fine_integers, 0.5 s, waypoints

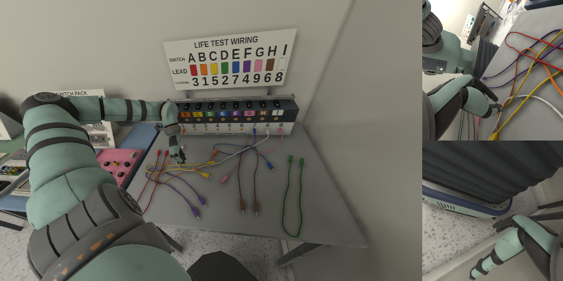R 57 -299 383, -21 -43 -88, 50 72 -47, 81, tips 13 -10 103, 18 89 104, 3 90 105. L 310 412 907, 18 -21 -96, 75 67 0, 1, tips 13 -29 104, 13 -49 105, 6 -37 63. Base. Head 41 37. Camera 137 58 1347, 51 52 -68, 65 -76 -10
5688,-29908,38282,-8609,-28418,7420,8060,1264,-1039,10328,1780,8904,10426,341,8967,10527,31041,41169,90692,11783,26275,-1688,112,1267,-2924,10440,1325,-4921,10495,553,-3672,6277,0,0,0,7118,6404

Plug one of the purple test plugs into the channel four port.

5683,-29902,38288,-8608,-28418,7427,8060,1258,-1031,10331,1784,8896,10429,337,8961,10529,29875,39718,89025,13623,25611,-1854,142,1277,-2897,10446,1276,-4936,10494,551,-3674,6290,4,-5,0,7111,6404
